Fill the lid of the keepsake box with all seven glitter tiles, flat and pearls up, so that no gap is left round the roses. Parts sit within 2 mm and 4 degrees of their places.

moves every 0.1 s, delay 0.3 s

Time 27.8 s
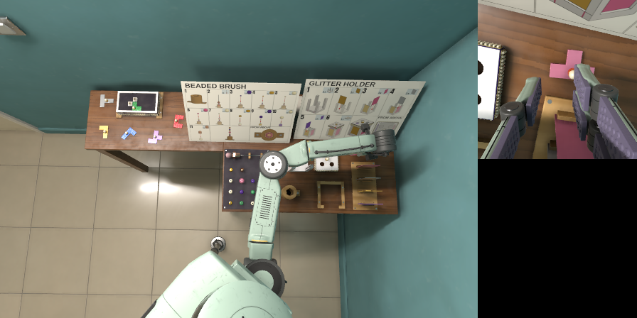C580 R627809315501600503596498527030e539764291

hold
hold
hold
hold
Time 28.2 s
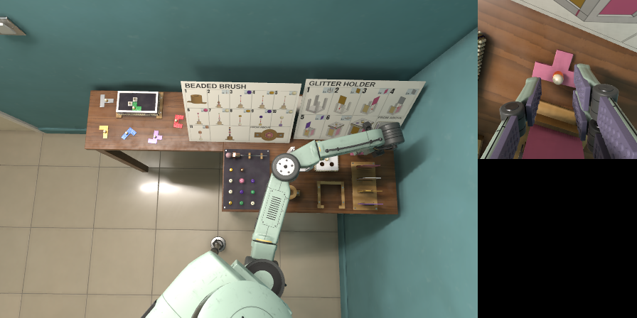C580 R629812315499600499594501534030e544765290

R499500502
hold
R499500501
hold
hold
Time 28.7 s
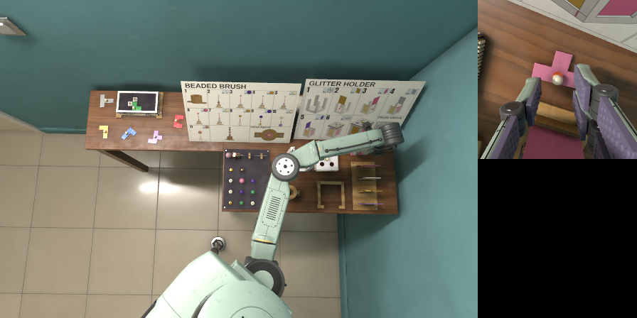C580 R629812316500600500594500534030e544765290

hold
R500503500
R500507499
R500511499
R500512499500500499500
R500509500
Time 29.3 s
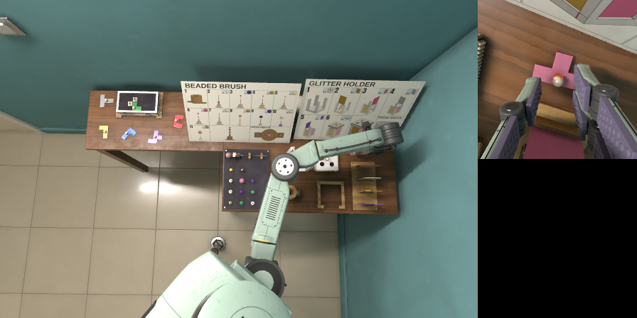C580 R629813316500600500594500534030e544765290

R500506500500500500470
hold
hold
R500500500
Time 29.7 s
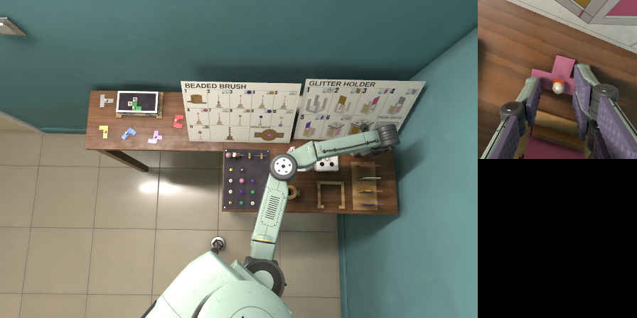C580 R629817315500600500594500534029e543768290

hold
hold
hold
hold
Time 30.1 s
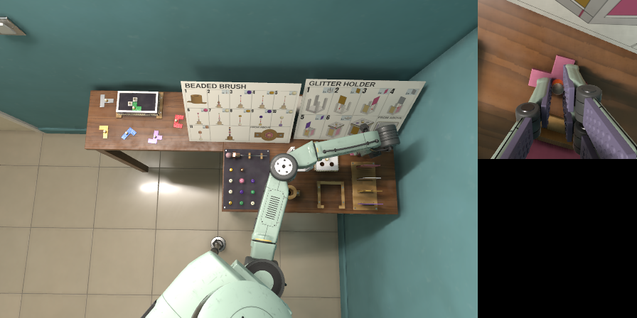C580 R629817315500600500594500534010e543768290

R500499500
R500493500
R499484500e500488500
R495472498503500498500
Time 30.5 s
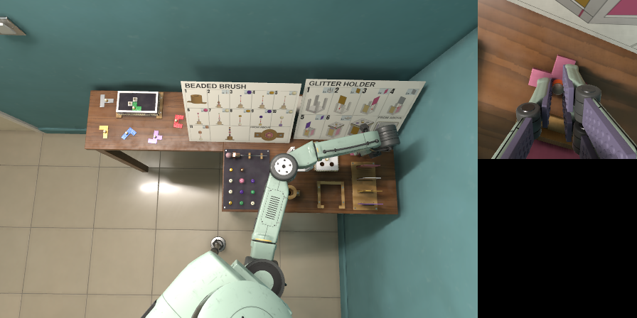C580 R629817315500600500594500534009e543768290

R489464495506501496500
R477461491511503493500
R466460487516504490500e440485505
R458458484520505487500e427485501
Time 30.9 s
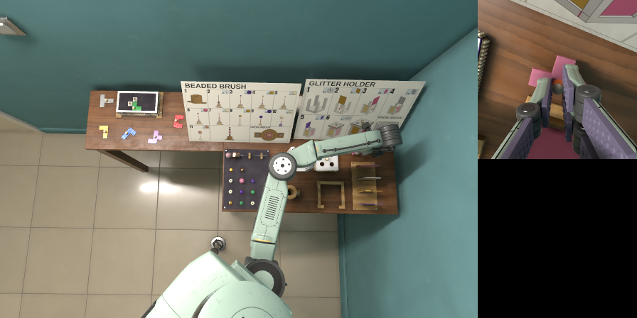C580 R627806314503600505594495533009e538762291

R456459482521505487500e426486494
R455460482521505487500e432491489
R456460482522504488500e435496485
R456458482522504488500e437495480
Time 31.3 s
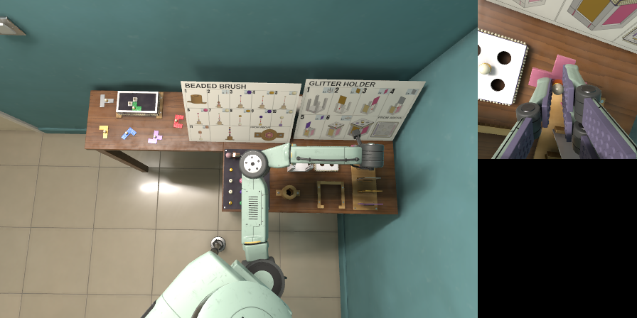C580 R610789308522592532593471522009e510756291

R459461483521504490500e445498478
R470470488515502493500
R482481493509501495500
R492491498505501498500
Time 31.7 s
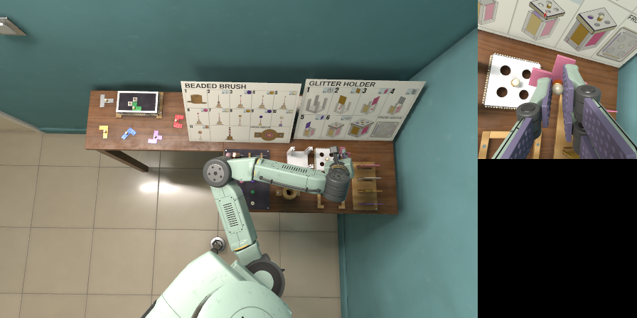C580 R592772300539573556587451504009e484755283

hold
R500499500500500500500
hold
R500500500 B500501501
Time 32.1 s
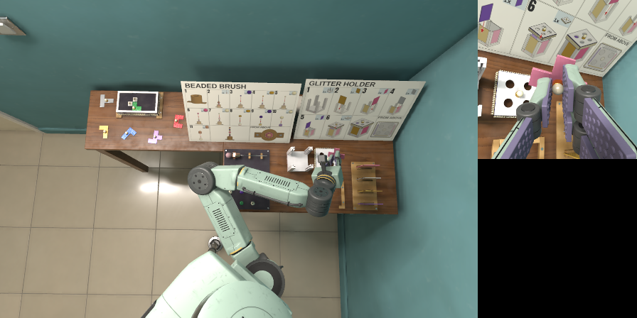C580 R587767299543566562585447498009e478755280

B498504508
B496510520
B492517535
B489524548
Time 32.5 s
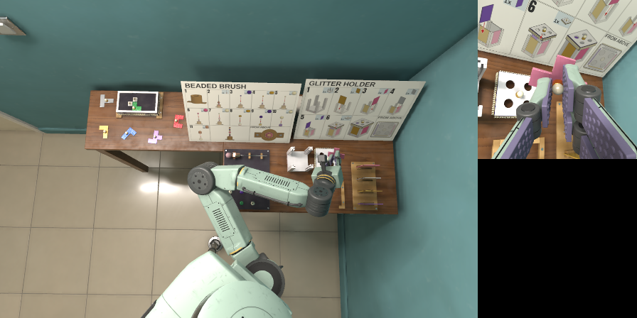C580 R586767300542566562585447499009e476755281

B487528558
B485532566
B483534572
B482535574
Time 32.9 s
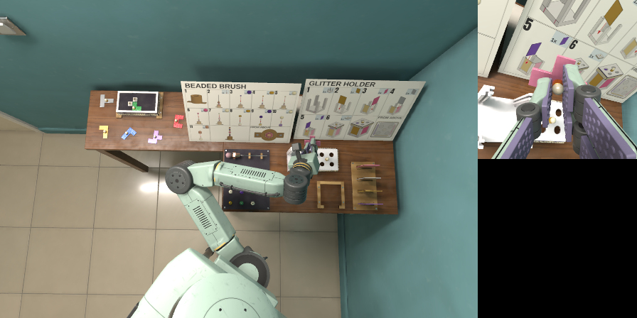C580 R557767314534566567584447510009e451755281

B483534572
B485531566
B487527558
B490522547
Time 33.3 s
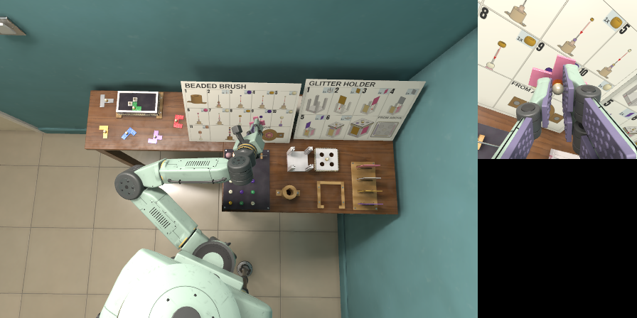C580 R506767329519566573580447527009e410756275

B492517536
B496510521
B499505510
B504507514
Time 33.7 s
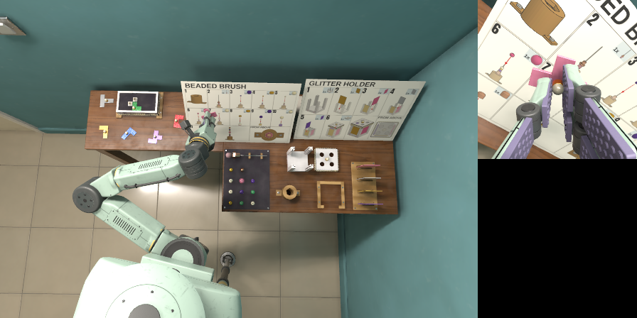C580 R471767333508566575575447539009e383756265

B508515530
B511524548
R497501501500500499500 B513530559
R499500500 B513531561
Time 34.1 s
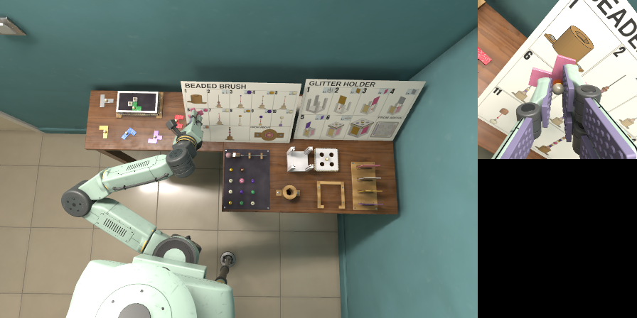C580 R459766336503566575573447543009e375755264

B513529558
B510523547
B507516532
hold
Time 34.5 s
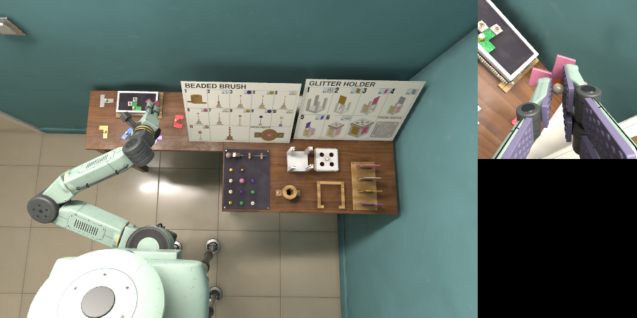C580 R417767343491566575564446555009e347756257

hold
hold
hold
hold
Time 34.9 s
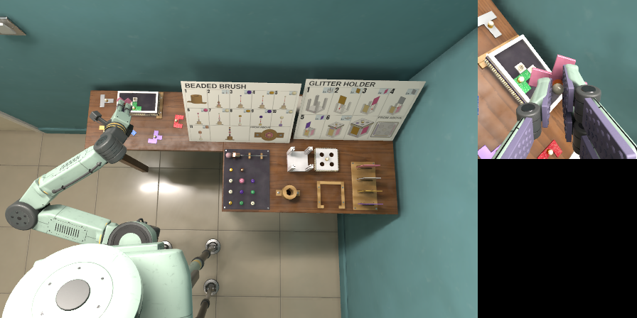C580 R403767344487566574561446558009e338756254

hold
hold
R501503502496502501500
R502508505492505503500
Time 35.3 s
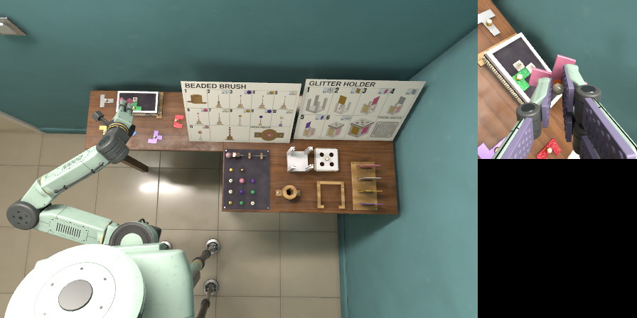C580 R404767344487566574561447558009e339756254

R505520510484509506500
R506531513478513508500
R507538516474516507500
R508540516473518506500
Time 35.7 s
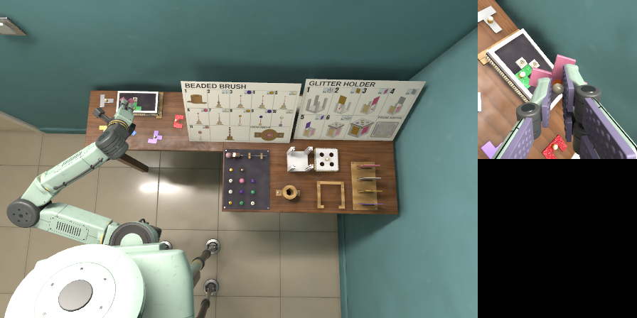C580 R405771346489574567568457560009e340754258

R508541516472520505500
R508541516474520503500
R508540516475520501500e521511536
R507538515477519499500e522510533
